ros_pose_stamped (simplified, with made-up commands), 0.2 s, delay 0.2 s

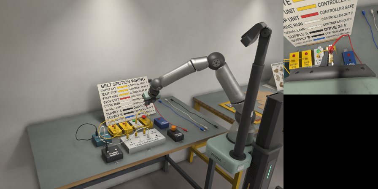R 519 389 182, 56 -6 -83, -10 -100 0, 13. Base. Camera -738 1179 882, 79 -47 -39, -50 -87 3
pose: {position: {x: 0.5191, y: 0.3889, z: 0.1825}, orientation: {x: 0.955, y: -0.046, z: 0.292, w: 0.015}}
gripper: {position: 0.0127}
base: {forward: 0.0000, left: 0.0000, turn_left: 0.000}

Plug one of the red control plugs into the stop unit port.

pose: {position: {x: 0.5198, y: 0.3882, z: 0.1098}, orientation: {x: 0.955, y: -0.045, z: 0.293, w: 0.015}}
gripper: {position: 0.0069}
base: {forward: 0.0000, left: 0.0002, turn_left: 0.000}
